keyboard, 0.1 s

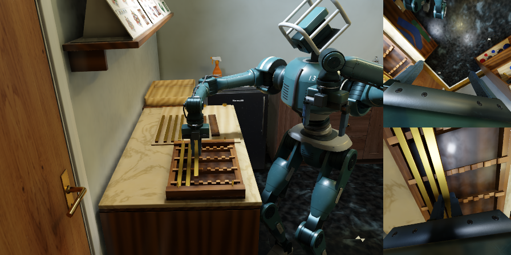R -7 619 1183, 0 100 0, 100 0 -3, 15. L 395 408 920, 1 100 0, 62 0 -79, 110. Base. Camera 708, -2 39 92, 100 4 0

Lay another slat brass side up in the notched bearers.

R> d1 f6 w1 x15
